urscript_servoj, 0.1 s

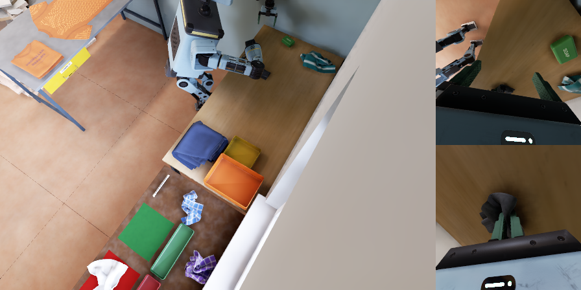R joints 103 25 -105 110 61 -97 61, 441 -150 29, 20 -37 -90, -43 79 -43, 11. L joints 112 30 -86 76 101 -87 -67, 573 149 181, -9 -23 -97, 93 -38 0, 110. Torso joints 436. Base. Camera -30 -1452 1725, 4 39 -92, 99 -16 -3
servoj([1.7928, 0.4345, -1.8397, 1.9181, 1.0682, -1.6930, 1.0624]) # right
rq_move(230) # right
servoj([1.9592, 0.5313, -1.5020, 1.3294, 1.7674, -1.5245, -1.1618]) # left
rq_move(0) # left
set_torso([0.436])
set_base([0.000, 0.000, 0.0000])

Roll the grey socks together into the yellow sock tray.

servoj([1.7791, 0.4089, -1.8342, 1.9313, 1.0736, -1.7094, 1.0972]) # right
rq_move(242) # right
